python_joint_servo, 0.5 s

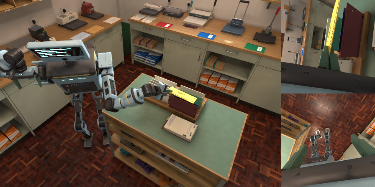R joints 164 41 -85 98 -49 115 -111, 382 -202 434, 0 0 -100, 0 -100 0, 110. L joints 96 -2 52 98 -94 -68 -57, 395 689 271, -29 86 -43, 28 -35 -89, 1. Torso joints 371. Base. Camera 1314 334 1166, -72 11 -69, 15 99 0
right.servo_j([2.855, 0.707, -1.486, 1.719, -0.849, 2.012, -1.935])
right.gripper.move(0.110)
left.servo_j([1.674, -0.026, 0.911, 1.705, -1.641, -1.184, -0.987])
left.gripper.move(0.001)
torso.move(0.371)
base.move(0.000, 0.000, 0.000)

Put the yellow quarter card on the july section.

right.servo_j([2.856, 0.707, -1.485, 1.718, -0.848, 2.013, -1.935])
left.servo_j([1.488, 0.000, 0.821, 1.361, -1.809, -1.157, -0.629])
left.gripper.move(0.000)
